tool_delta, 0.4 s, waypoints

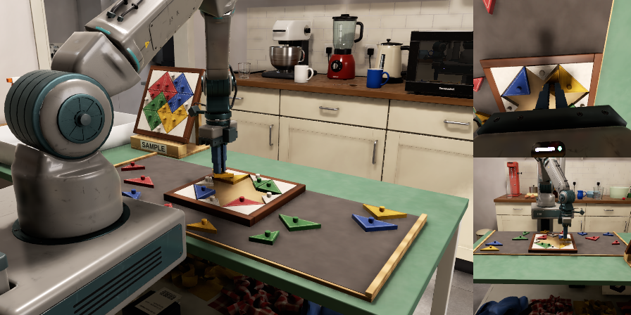R -47 356 1074, 1 100 0, 56 0 83, 10. Base. Camera 423, 0 29 96, 100 0 0

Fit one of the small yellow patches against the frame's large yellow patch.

R499500518501501499490 B500500500
